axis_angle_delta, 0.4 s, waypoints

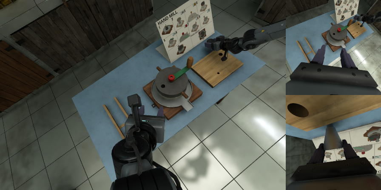R 523 -706 78, 59 -56 -59, 69 73 0, 58. L 637 -27 442, 19 -65 -73, -96 -27 -1, 50. Base. Camera 539 77 867, 31 -31 -90, -90 -39 -18

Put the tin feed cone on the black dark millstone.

right position: 0.1 0.2 1.7; rotation: -0.67 0.74 -0.07 0.1; gripper: 5.1
base: 0.0 0.0 0.0
